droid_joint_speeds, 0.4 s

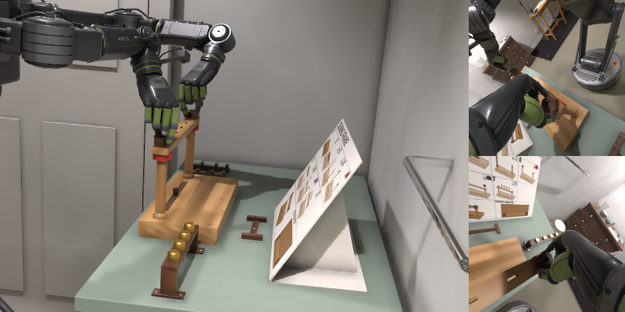R joints 87 10 -92 85 56 -108 121, 532 -42 230, 0 1 -100, 64 -77 0, 22, tips 15 21 124, 15 72 126, 7 44 65, -10 42 58, -21 41 53. L joints 84 42 -84 55 122 -97 -101, 522 284 233, 0 -1 -100, 44 90 -1, 22, tips 16 -21 124, 15 -70 125, 7 -45 63, -10 -43 56, -22 -42 50. Torso joints 461. Base. Camera 867 -1336 547, -13 96 -25, 99 15 7

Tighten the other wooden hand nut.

[0.01, -0.02, -0.02, -0.03, 0.02, -0.03, 0.07, 0.71, -0.006, -0.029, 0.003, -0.003, 0.034, 0.004, 0.000, 0.000, -0.002, 0.000, 0.000, -0.002, 0.000, 0.000, 0.000, 0.00, -0.04, 0.00, -0.06, 0.00, -0.06, -0.07, 0.71, 0.001, 0.042, 0.006, -0.004, -0.038, 0.006, 0.000, 0.000, 0.000, 0.000, 0.000, 0.000, 0.000, 0.000, 0.000, 0.001, 0.000, 0.000, 0.000]
